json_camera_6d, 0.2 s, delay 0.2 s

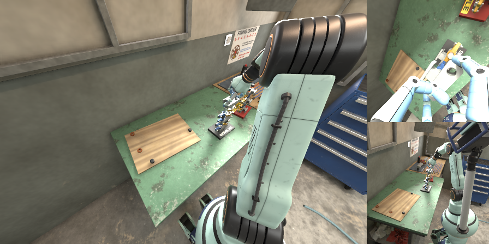R 263 -149 714, -25 38 89, 54 82 -19, 90, tips 0 27 98, 53 32 146, -62 33 146. Base. Head -37 47. Camera 709, 0 -69 -73
{"arm": {"position": [0.263, -0.149, 0.714], "rotation": [0.799, -0.435, 0.415, 0.545, 0.816, -0.194], "gripper": 0.090, "thumb": [0.000, 0.027, 0.098], "index": [0.053, 0.032, 0.146], "middle": [-0.062, 0.033, 0.146]}, "base": [0.000, 0.000, 0.000], "head": [-0.652, 0.815]}

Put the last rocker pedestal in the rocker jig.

{"arm": {"position": [0.274, -0.162, 0.757], "rotation": [0.967, -0.179, 0.184, 0.226, 0.933, -0.280], "gripper": 0.075, "thumb": [0.000, 0.027, 0.098], "index": [0.040, 0.029, 0.147], "middle": [-0.052, 0.030, 0.147]}, "base": [0.000, 0.000, 0.000], "head": [-0.651, 0.815]}
